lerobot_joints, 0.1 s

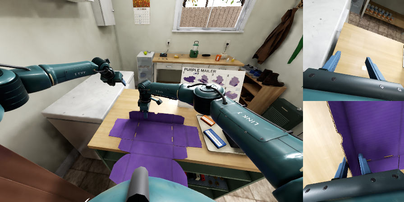R joints 84 1 -103 47 -86 76 150, 574 -16 58, 1 0 -100, -97 24 -1, 30. L joints 99 22 -110 58 -89 46 32, 724 154 207, 59 -15 -79, -16 -98 7, 70. Torso joints 479. Base. Camera 115 -8 539, 78 -7 -63, -9 -100 0
{"right_j1.pos": 84.0, "right_j2.pos": 0.9, "right_j3.pos": -103.4, "right_j4.pos": 47.5, "right_j5.pos": -85.6, "right_j6.pos": 75.6, "right_j7.pos": 150.4, "right_grip.pos": 27, "left_j1.pos": 99.1, "left_j2.pos": 22.2, "left_j3.pos": -109.8, "left_j4.pos": 57.7, "left_j5.pos": -89.5, "left_j6.pos": 46.1, "left_j7.pos": 31.9, "left_grip.pos": 64, "t1.pos": 479.1, "forward.pos": 0.0, "left.pos": 0.0, "turn_left.pos": 0.0}

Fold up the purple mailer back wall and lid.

{"right_j1.pos": 87.7, "right_j2.pos": 4.7, "right_j3.pos": -102.2, "right_j4.pos": 53.5, "right_j5.pos": -84.9, "right_j6.pos": 77.6, "right_j7.pos": 150.5, "right_grip.pos": 27, "left_j1.pos": 99.1, "left_j2.pos": 22.2, "left_j3.pos": -109.8, "left_j4.pos": 57.7, "left_j5.pos": -89.5, "left_j6.pos": 46.1, "left_j7.pos": 32.0, "left_grip.pos": 64, "t1.pos": 479.1, "forward.pos": 0.0, "left.pos": 0.0, "turn_left.pos": 0.0}
